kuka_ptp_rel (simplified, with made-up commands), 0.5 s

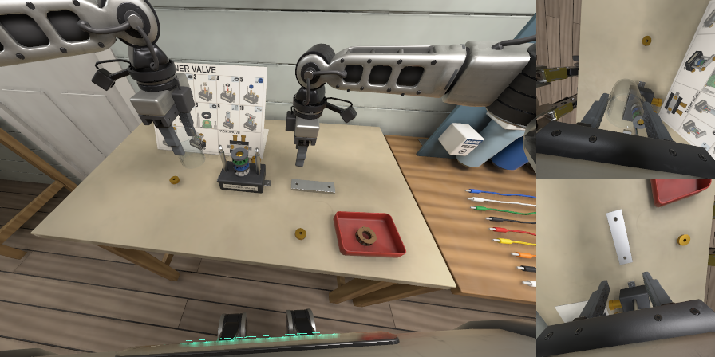R joints 96 29 -100 90 -84 83 -20, 476 -107 147, 0 0 -100, -99 16 0, 58. L joints 107 41 -99 99 -77 90 -42, 451 169 220, 0 0 -100, 99 -16 0, 57. Torso joints 426. Base. Head -3 50. Camera 117 -4 474, 64 -3 -77, -5 -100 0

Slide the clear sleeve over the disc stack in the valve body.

R: PTP_REL {A1 -6.32, A2 7.65, A3 -5.87, A4 3.09, A5 -6.57, A6 -8.88, A7 -3.57}
L: PTP_REL {A1 -1.36, A2 -20.21, A3 1.22, A4 -20.58, A5 1.81, A6 0.63, A7 -0.26}
L: GRIP(47.1)
